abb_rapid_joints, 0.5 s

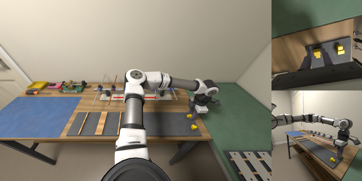R joints -6 100 97 100 81 81 -2, 617 -354 834, 0 0 -100, -100 1 0, 33. Torso joints 569. Base. Head 0 42. Camera 254 0 1367, 74 0 -67, 0 -100 0
MoveAbsJ [-6.3,100.2,97.5,100.0,80.9,80.8,-1.8], vmax, fine, tool0;
g_MoveTo 32.8;
Set_torso [568.8];
Set_base [0.0,0.0,0.0];
Set_head [0.1,41.9];

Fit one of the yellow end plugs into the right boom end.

MoveAbsJ [-6.1,99.4,98.4,99.9,81.9,80.0,-1.9], vmax, fine, tool0;
g_MoveTo 11.8;
